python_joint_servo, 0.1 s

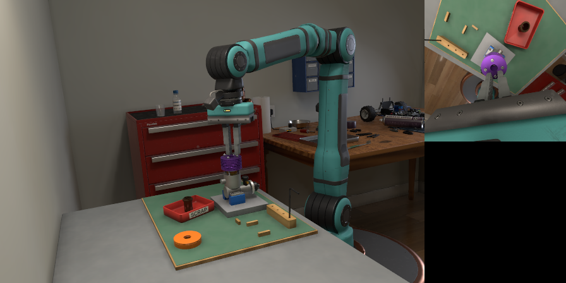R joints -27 -11 108 0 82 156, 495 219 158, 0 0 -100, 78 -63 0, 11. Camera 803 1072 372, -28 -94 -20, -95 30 -8
arm.servo_j([-0.467, -0.185, 1.892, 0.000, 1.434, 2.717])
arm.gripper.move(0.011)

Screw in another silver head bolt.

arm.servo_j([-0.466, -0.186, 1.887, 0.001, 1.436, 2.711])
arm.gripper.move(0.020)
